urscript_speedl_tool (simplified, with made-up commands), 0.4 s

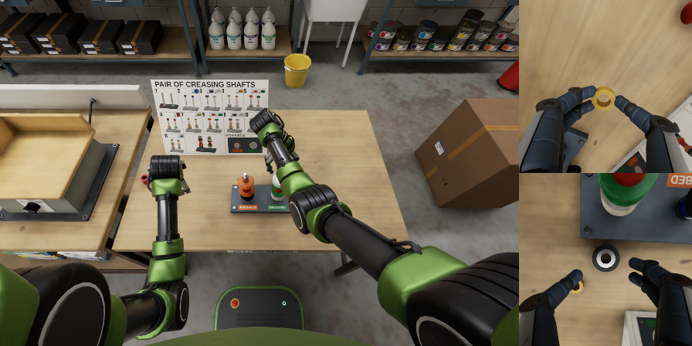R 88 784 506, 1 98 -20, -99 -1 -14, 65, tips 0 -42 145, 12 41 146, -12 41 146. L -288 761 413, 0 100 1, -42 -1 91, 25, tips 0 21 145, 12 -21 146, -12 -22 146. Base. Head 0 58. Camera 857, 0 85 52, 100 0 0

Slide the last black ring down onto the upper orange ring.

right: speedl(in_tool([0.001, 0.000, 0.101, 0.00, 0.00, 0.00]), a=5)
right: rq_move(142)
right: set_thumb([0.000, -0.002, 0.000])
right: set_index([0.000, -0.001, 0.000])
right: set_middle([0.000, -0.002, 0.000])
left: speedl(in_tool([0.000, 0.000, 0.000, 0.00, 0.00, 0.00]), a=5)
left: rq_move(236)
left: set_thumb([0.000, 0.000, 0.000])
left: set_index([0.000, 0.000, 0.000])
left: set_middle([0.000, 0.000, 0.000])
set_base([0.000, 0.000, 0.000])
set_head([0.00, 0.00])
